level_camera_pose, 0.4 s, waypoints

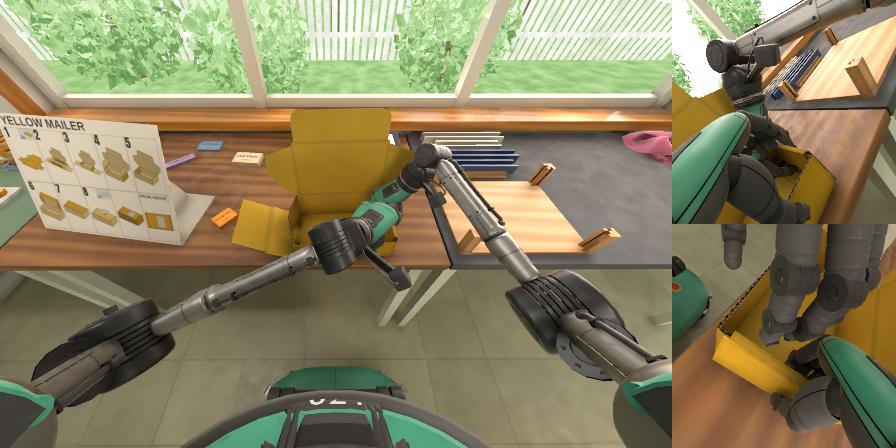R 140 497 388, 18 98 0, -98 18 -4, 4, tips 17 40 122, 23 58 124, 4 59 124, -11 59 120, -28 60 109. L 109 419 294, 22 94 28, -58 35 -73, 73, tips 15 -3 124, 21 -91 126, 4 -90 125, -13 -91 122, -27 -93 108. Base. Head 0 45. Camera 1301, 0 79 62, 100 0 0
R535624347518598500402518496004t500500500i500500500m500500500r500500500l500500500 L527605323522594528442535427073t500500500i500500500m500500500r500500500l500500500 B500500500 E500500

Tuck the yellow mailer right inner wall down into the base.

R535625347518598500402518496000t504526487i497483492m500493497r500495498 L528607323522594527442535426073l500501500
